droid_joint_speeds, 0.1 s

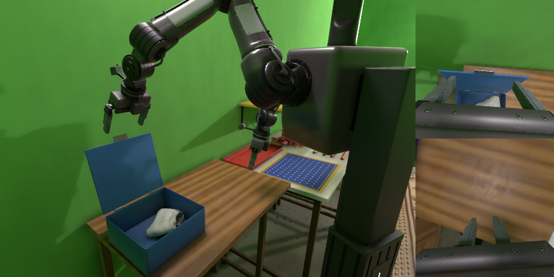R joints 92 11 -109 113 -58 -11 -35, 332 76 954, 5 25 -97, 70 -70 -15, 30. L joints 147 1 103 121 53 10 -14, 357 563 1181, 46 21 -86, 41 -91 0, 110. Torso joints 815. Base. Camera -412 636 1372, 86 -41 -31, -43 -90 -1

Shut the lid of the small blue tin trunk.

[0.00, -0.01, 0.00, -0.02, 0.00, 0.01, 0.00, 0.73, -0.21, 0.22, 0.21, -0.16, -0.09, -0.23, 0.06, 0.36, -0.001, 0.000, 0.000, 0.00]
